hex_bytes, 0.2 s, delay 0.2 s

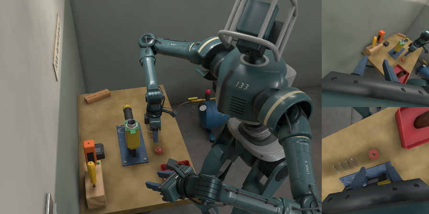R -36 1036 1152, 0 100 0, 7 0 -100, 56. L -25 814 702, -67 49 57, 64 -1 76, 44. Base. Camera 1147, -1 61 79, 100 1 0

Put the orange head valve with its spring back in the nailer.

8158018BE8028037AF7CB8008008008008008009A8800800800
